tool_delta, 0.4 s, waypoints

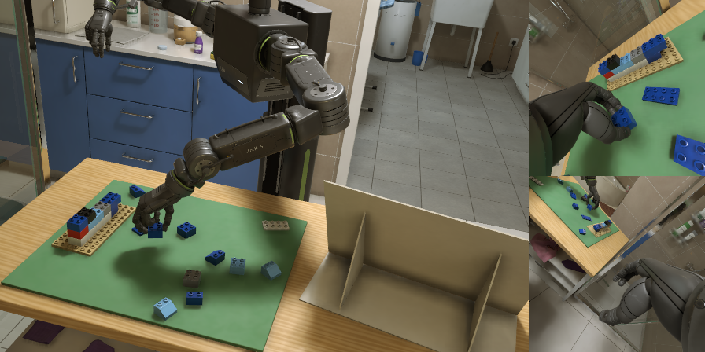R -442 475 1602, 0 100 0, -12 0 -99, 53, tips 13 6 104, 20 72 106, 6 72 105, -8 34 55, -18 33 50. L -180 679 990, 0 100 1, 99 0 17, 26, tips 13 -19 104, 20 -57 105, 5 -57 105, -8 -34 52, -18 -33 46. Base. Camera 742, 4 47 88, 100 -9 0

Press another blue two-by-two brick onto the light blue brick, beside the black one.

R499500500500500500499t500500500i500500500m500501500r500500500l500500500 L548417455500500530485t502476492i498513496m500512495r500500498l500499498 B500500500
